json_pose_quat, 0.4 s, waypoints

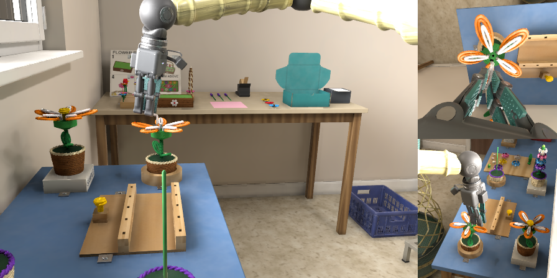R 779 -338 192, 16 -1 -99, 9 100 1, 11. Camera 516 585 377, 10 -96 -27, -99 -11 2
{"arm": {"position": [0.779, -0.338, 0.192], "rotation": [0.079, 0.044, 0.996, 0.000], "gripper": 0.011}}

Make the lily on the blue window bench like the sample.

{"arm": {"position": [0.779, -0.338, 0.183], "rotation": [0.081, 0.035, 0.996, 0.002], "gripper": 0.000}}
